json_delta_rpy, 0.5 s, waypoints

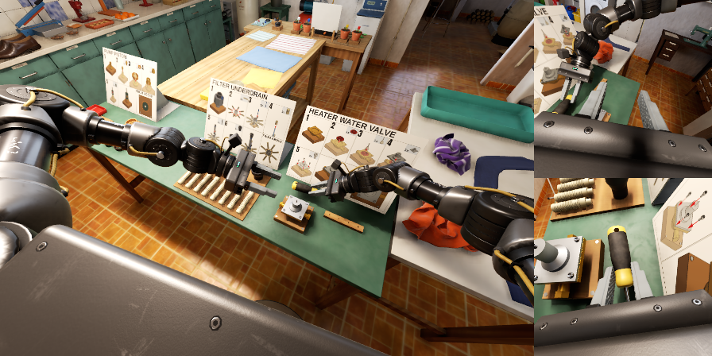R 603 -4 57, 2 75 -66, 100 -3 -1, 26. L 429 108 270, 9 -95 -30, -100 -9 0, 50. Base. Camera 122 25 704, 58 20 -79, 32 -95 0

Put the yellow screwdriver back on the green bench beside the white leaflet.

{"right": {"position": {"x": 5.1, "y": -0.1, "z": -30.6}, "rotation": {"roll": -0.6, "pitch": -0.1, "yaw": -0.6}, "grip": 0.00}, "left": {"position": {"x": -0.5, "y": -0.5, "z": 0.3}, "rotation": {"roll": 0.0, "pitch": 0.0, "yaw": 0.1}}}
